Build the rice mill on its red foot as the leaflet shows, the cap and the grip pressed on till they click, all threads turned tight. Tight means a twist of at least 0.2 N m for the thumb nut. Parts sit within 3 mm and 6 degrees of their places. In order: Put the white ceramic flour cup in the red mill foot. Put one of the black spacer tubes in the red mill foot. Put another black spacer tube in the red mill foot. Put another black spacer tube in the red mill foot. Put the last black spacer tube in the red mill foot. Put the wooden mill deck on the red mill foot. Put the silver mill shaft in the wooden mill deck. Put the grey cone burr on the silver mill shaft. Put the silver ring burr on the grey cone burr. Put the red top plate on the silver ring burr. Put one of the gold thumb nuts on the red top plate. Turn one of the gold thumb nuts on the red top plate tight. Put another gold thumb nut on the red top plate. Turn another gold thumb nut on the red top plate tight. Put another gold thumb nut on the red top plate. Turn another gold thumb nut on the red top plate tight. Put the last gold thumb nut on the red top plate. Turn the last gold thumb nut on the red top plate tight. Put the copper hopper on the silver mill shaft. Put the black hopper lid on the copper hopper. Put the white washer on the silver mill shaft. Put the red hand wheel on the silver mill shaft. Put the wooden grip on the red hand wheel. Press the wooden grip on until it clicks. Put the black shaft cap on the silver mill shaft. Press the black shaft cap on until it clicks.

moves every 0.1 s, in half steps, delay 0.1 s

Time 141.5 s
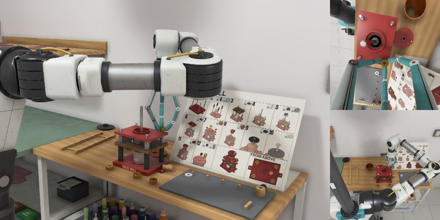C513 R499582541499600500583501556020t500483698i515507699m486508698e519525455

Rt500512497i486489495m513490495
Rt500514496i484488494m515488494
R496498500t500516495i481487492m518487492
Ri482487492
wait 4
R498498500498546502500
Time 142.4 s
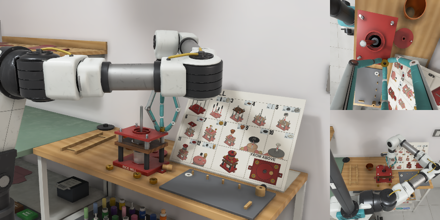C513 R499582541499600501583500556019t500484699i514508699m486507698e519525455

R498498500496592504500m517487493
R498498500496628506500
R498498500494642506500t500513496i486489494m513488495
R498498500494646504500t500515495i484488493m515487493e500498490
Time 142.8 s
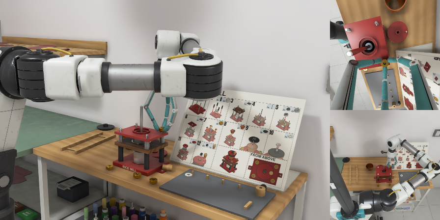C513 R499582541496600500600504502019t500483699i514507698m486508698e519525455

R496498500494648502500t500516495i483488493m516486493
R496498500494648500500
R496498500494648500500
R496498500494648500500
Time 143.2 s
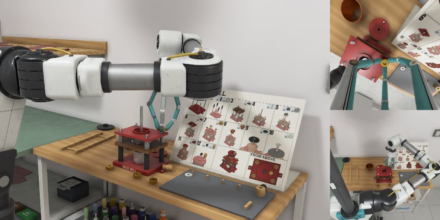C513 R499582541495600500570503429019t500484699i514507698m486507699e519525455

R496498502492648500500e500496494
R496498502492648500500
R496498502492648500500
R496498502492648498500
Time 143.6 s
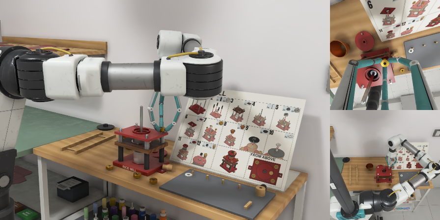C513 R498582541495600500496500400019t500484699i514508698m486508699e519524455

R498498502492648498500
R498498502492648498500e500496496
R498498500494648500500
R498498500494648500500
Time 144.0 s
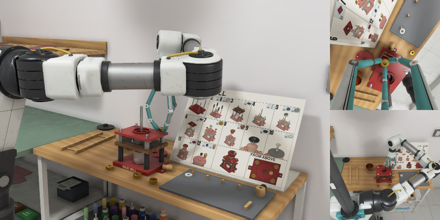C513 R498582541495600500424496435019t500484698i514508699m486508699e519524455

R498498500494648500500
R498498500492648500500
R498498500492648500500e500496492
R498498500492648500500
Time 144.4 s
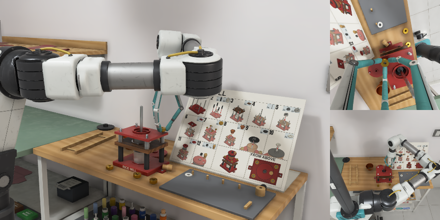C513 R498582541495600500401495511019t500484699i515508699m486508699e519524455

R498498500492646500500t500509497i489492496m509490496
R498500500492646500500t500503499i496497499m503497499
R498498500494632500500t500499500i500501500m499500500
R498498498498558500500t500499500i501501500m499501500e500500492
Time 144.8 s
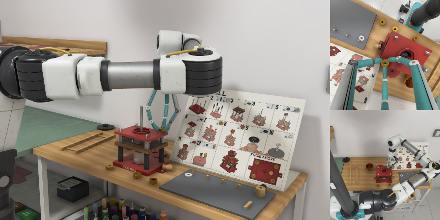C513 R498582541495600500439497579022t500482699i516508699m486508699e518523455

R498498498502468500500t500499500m498501500
R496498498504398500500t500498500i501501500m498501500
R496496500506366500500i502501500e500500496
R496498500508356500500i502501499
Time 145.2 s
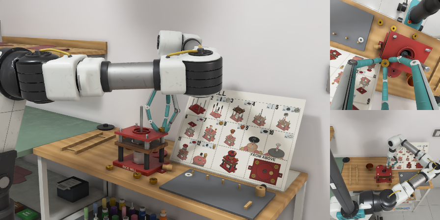C513 R498582541495600500417496556026t500480699i517510699m483510699e519523455

R498496500508352500500t500499500i501501500m498501500
R498498498508350500500t500499500i501501500
R498498500508350500500t500498500m498501500
R496498500508350500500e500502496
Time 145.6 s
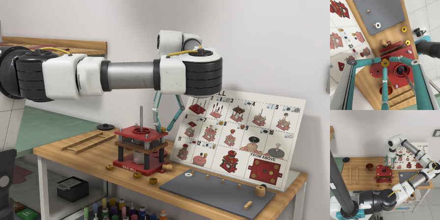C513 R499582541495600500403495478030t500479699i519511699m482511699e519524455

R496496500508352500500
R496496498508352500500
R496496498508352500500
R496498498508350500500
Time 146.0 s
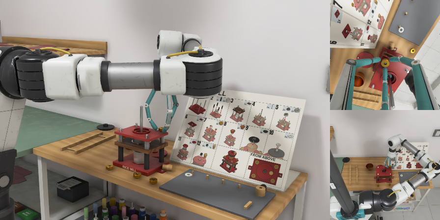C513 R498582541495600500450497413031t500478699i519511699m481511699e519524455

R496498498508350500500e500502494
R496498500508350500500
R498498500508350500500
R498498500508352500500
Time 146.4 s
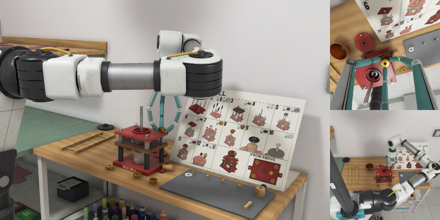C513 R498582541495600500531502405031t500478699i519511699m481511699e519524455

R498498500508352500500
R498498500508352500500e500502494
R496496500508350500500
R496496498508350500500
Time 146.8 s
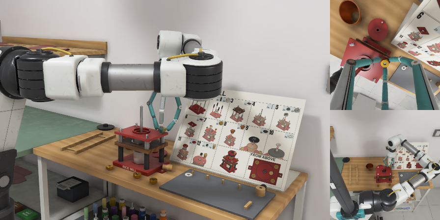C513 R499582541495600500591505458031t500478699i519511699m481511699e519525455

R496498498508350500500
R498498498508352500500
R498498500508352500500e500502494
R498498500508352500500
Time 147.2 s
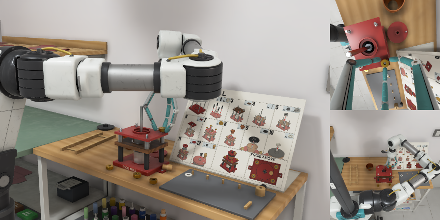C513 R499582541495600500592505538031t500478699i519511699m481511699e519526455

R496496500508350500500t500501500i498499500m501499500
R496498500508350500500t500503500i496498500m503498500
R496498500506358500500t500503501
R498498500504396500500t500503501i497498501m503498501
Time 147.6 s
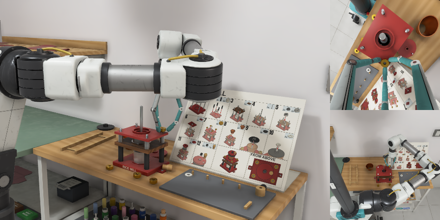C513 R498582541495600500535501594025t500480699i516509699m483510699e519526455

Rt500500501i500500501m499500500
Rt500507498i492495498m508495498
Rt500513495i484491493m515491494
R496496498t500509497i488493495m511494496
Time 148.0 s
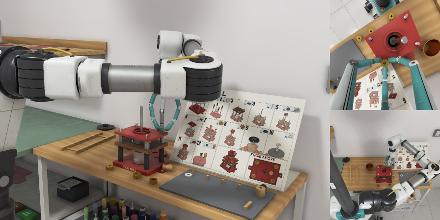C513 R499583541495600500510501599020t500483699i514509700m486508699e519527456

Rt500509497i487491495m511494496
Rt500510497i487491495m512493496
hold
R496494498
Ri487490494m513492495
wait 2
R496494498498546500500t500512496i484488493m516490494e500492490
R496494498496592498500t500514495i482487492m518489492
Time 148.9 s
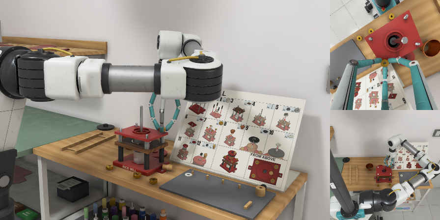C513 R498582541495600500511501599019t500483699i513509699m486508699e519527456

R498494498494630498500t500515495i481487491m519488492
R498494498494644498500i480487491m518487492
R498494498494648500500t500514495
R496494498494648500500m517487492e500498490
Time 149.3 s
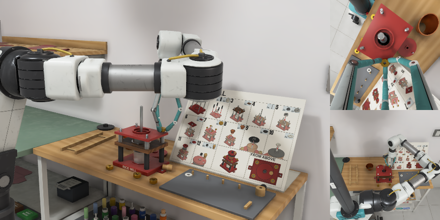C513 R499582541495600500571503571019t500483699i514508699m488508699e519526455

R496494498492650500500
R496494498492650500500
R496494498492650500500
R496494498494650500500e500498490
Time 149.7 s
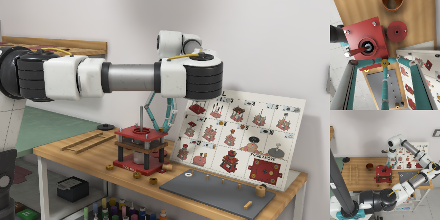C513 R499583541495600500600505496019t500483699i514508699m487508699e519526455

R496494498494650500500
R496494498492650500500i480489492m517487492
R496494498492650500500e500496494
R496494500492650500500
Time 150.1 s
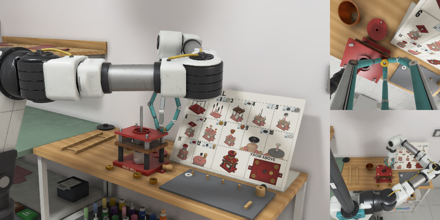C513 R499583540495600500564503423019t500483699i513508699m487507699e519525455

R496494500492650498500
R496494498492650500500
R498494498492650500500i482488492e500496492
R498494498492650500500
